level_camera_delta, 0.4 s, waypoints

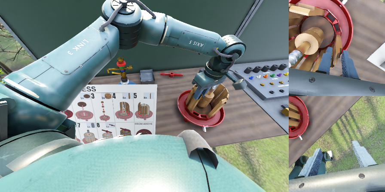R 478 223 65, 10 96 25, 93 0 -37, 66. L 243 357 300, 0 100 0, -93 1 -38, 22. Base. Head 22 50. Camera 535, 0 77 64, 100 0 0

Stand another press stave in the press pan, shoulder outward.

R500500500 L500495500 B500500500 E500500
